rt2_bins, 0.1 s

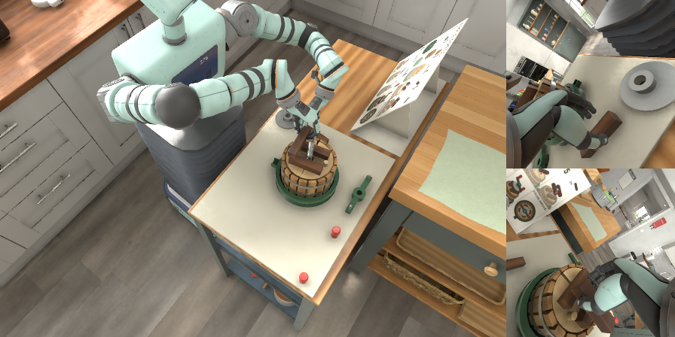R 481 67 211, 3 -12 -99, 97 23 0, 20, tips 13 24 104, 19 57 105, 5 56 106. L 421 205 59, 12 -1 -99, 6 100 0, 38, tips 13 -14 105, 20 -65 105, 6 -65 105. Base. Camera 793 -448 1016, -37 35 -86, 75 65 -6

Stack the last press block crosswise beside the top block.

0 129 127 128 128 128 128 240 128 128 128 128 128 128 128 128 128 128 127 128 128 128 128 136 128 128 128 128 128 128 128 128 128 128 128 128
